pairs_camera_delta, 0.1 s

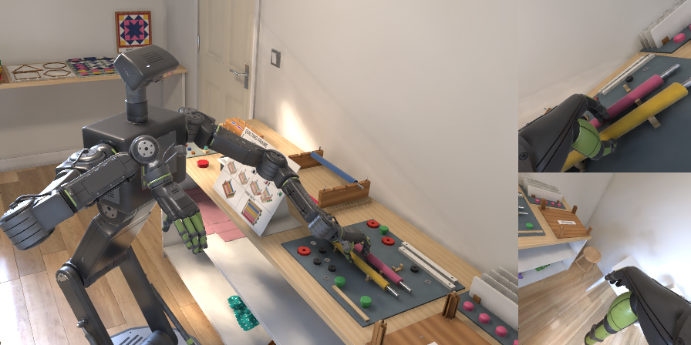R -179 151 1229, -6 90 44, 82 29 -49, 96, tips 15 -12 123, 21 106 124, 4 106 125, -13 107 122, -28 104 102. L 336 284 1761, 22 79 56, -85 44 -28, 38, tips 15 -21 125, 23 -73 126, 6 -73 125, -10 -40 66, -21 -39 60. Base. Camera 1857, 6 -90 -44

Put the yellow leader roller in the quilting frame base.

R: position x=+0 y=+0 z=+0 thumb thumb_x=+0 thumb_y=+0 thumb_z=+0 | L: position x=-1 y=+10 z=+4 rotation rx=+0.0 ry=+0.0 rz=-0.1 grip=-1 thumb thumb_x=+0 thumb_y=+0 thumb_z=+0 middle middle_x=+0 middle_y=+0 middle_z=+0 ring ring_x=+0 ring_y=+0 ring_z=+0 little little_x=+0 little_y=+0 little_z=+0 | base forward=+0 left=+0 turn_left=+0.0
